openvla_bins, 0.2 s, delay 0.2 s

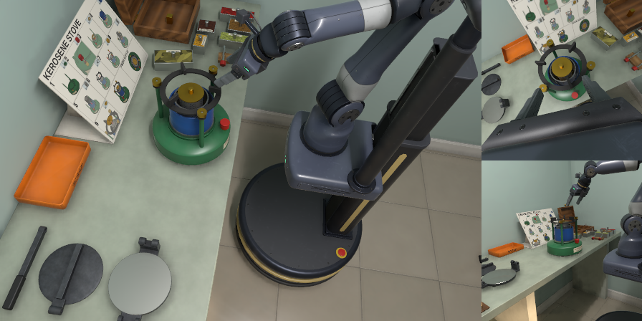R -38 -232 980, -66 21 73, 32 -79 52, 80. Base. Camera 1035, 9 -54 -84

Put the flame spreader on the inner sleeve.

done
